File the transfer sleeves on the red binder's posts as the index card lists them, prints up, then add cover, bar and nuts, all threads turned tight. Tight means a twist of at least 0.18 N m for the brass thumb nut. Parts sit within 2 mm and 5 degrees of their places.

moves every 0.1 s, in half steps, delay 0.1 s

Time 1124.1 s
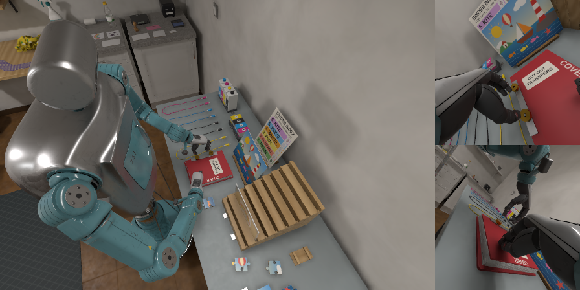C554 R476748377507586551511449585000t515548622i524552626m507552626e457681273 L481737414500600500419500441046t515483624i524423625m506422625e401697442

L553500519501424498500
L538500513500430500500e561510424
L521500507502456501500e541502457
hold
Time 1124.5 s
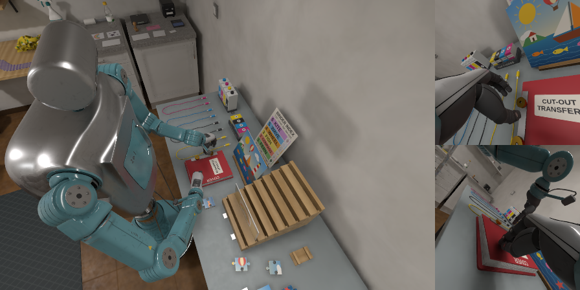C554 R476748377507586551511449585000t515548622i524552626m507552626e457681273 L489737416500600500454500411046t515483624i524423625m507423625e413700427

L501502503
hold
L502500501500500500500
hold
hold
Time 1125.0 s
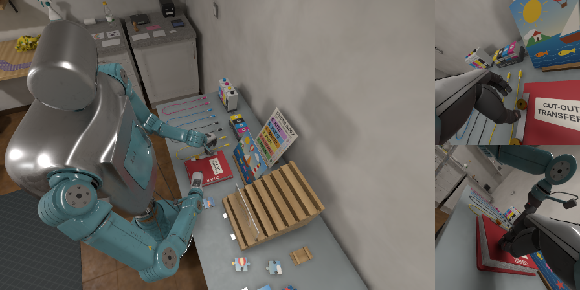C554 R476748377507586551511449585000t515548622i524552626m507552626e457681273 L489737417500600501455501411046t515483624i524423625m507423625e413700427

L504518491498500499500t500495500i500506500m500506500
L506534483t500489500i500511500m500511500
L504538486t500489500i500512500m500512500
L502530495t500489500m500507500
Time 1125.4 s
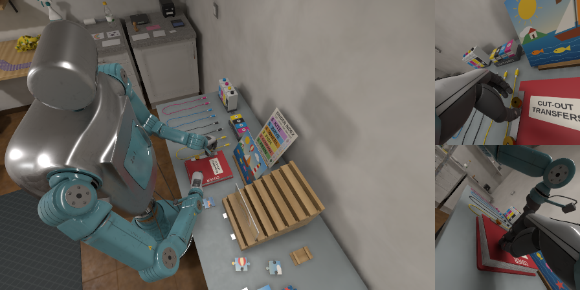C554 R476748377507586551511449585000t515548622i524552626m507552626e457681273 L490742414500600500455500411028t515475624i524432626m507432625e413700425

L502520501t500497500i500506500m500505500
L500514500497508501500t500497500i500501500m499500500
L501510498497546501500i500502499m500502499
L501506498500586500500t501492498i499505498m500505498e465486596
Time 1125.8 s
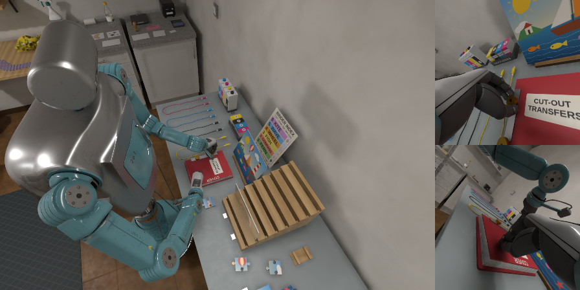C554 R476748377507586551511449585000t515548622i524552626m507552626e457681273 L490745415500600500444500417021t515471624i524434626m506434625e411700428

L498502499500608500500t501486496i499509498m500508497
L498500499500612500500t501491497i499506499m500506498
L499500497500612500500t500491497m500506498
L501500498498612499500t500489497i499507498m500507498e518426620
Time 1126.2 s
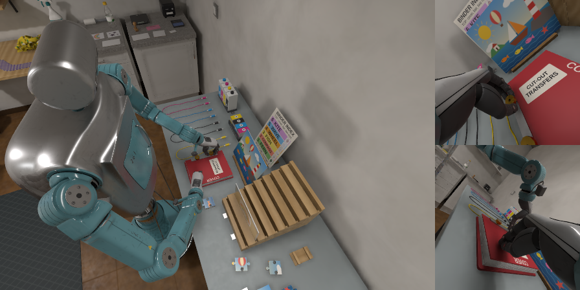C554 R476748377507586551511449585000t515548622i524552626m507552626e457681273 L490745415500600501402500481019t516469624i524436625m506435625e407692453

L500500496497612501500t500491497i499505498
L499500497497610501500m500506498
L499500497497600501500
L501500498497590501500i500502500
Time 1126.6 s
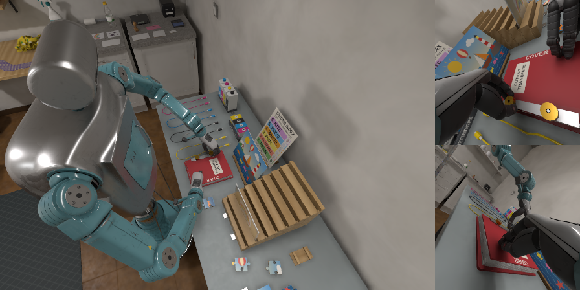C554 R476748377507586551511449585000t515548622i524552626m507552626e457681273 L490745415500600501417500556018t514470624i523438625m506435625e417674472

L501500498497582501500
L501500498499578502500t502489497i500503499
L501500498500578500500t501487497i499504499m500506498
L502500496499586502500t501485496i499505499
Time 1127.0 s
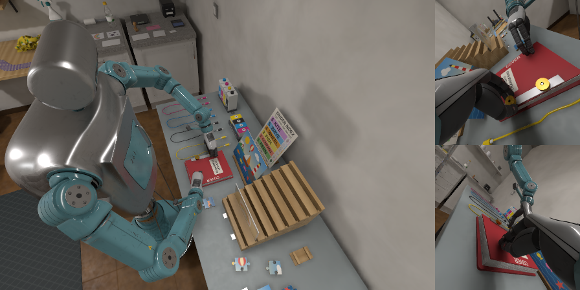C554 R476748377507586551511449585000t515548622i524552626m507552626e457681273 L490745415500600501461499592018t516470624i524438625m506436625e429667473

L500500496497598501500i499505498m500507497
L501500494497608501500i499506498
L501500494500614500500t500485495m500506498
L499500493500614500500
